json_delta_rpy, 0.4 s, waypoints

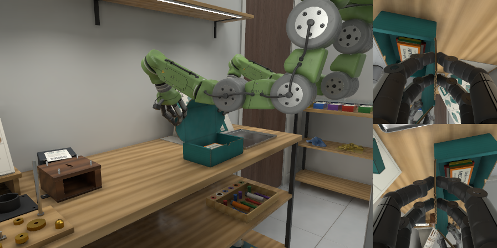R 595 -120 175, 5 49 -87, -99 15 3, 0, tips 18 -5 145, 18 7 146, -18 7 146, -18 -5 146. L 591 169 175, 6 -49 -87, 99 17 -3, 0, tips 18 7 146, 18 -5 146, -18 -5 146, -18 7 146. Base. Camera -161 911 377, 68 -71 -20, -73 -69 -1

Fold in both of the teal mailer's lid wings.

{"right": {"position": {"x": -19.9, "y": 6.9, "z": 0.7}, "rotation": {"roll": -0.4, "pitch": -0.9, "yaw": -26.2}, "thumb": {"thumb_x": 0.0, "thumb_y": 29.9, "thumb_z": -21.3}, "index": {"index_x": 0.0, "index_y": -41.5, "index_z": -33.4}, "middle": {"middle_x": 0.0, "middle_y": -42.3, "middle_z": -33.4}, "ring": {"ring_x": 0.0, "ring_y": 41.9, "ring_z": -34.1}}, "left": {"position": {"x": -19.5, "y": -7.5, "z": 1.0}, "rotation": {"roll": 0.4, "pitch": -0.8, "yaw": 26.5}, "thumb": {"thumb_x": 0.0, "thumb_y": -31.6, "thumb_z": -21.4}, "index": {"index_x": 0.0, "index_y": 41.1, "index_z": -33.9}, "middle": {"middle_x": 0.0, "middle_y": 44.3, "middle_z": -36.3}, "ring": {"ring_x": 0.0, "ring_y": -41.7, "ring_z": -34.2}}}
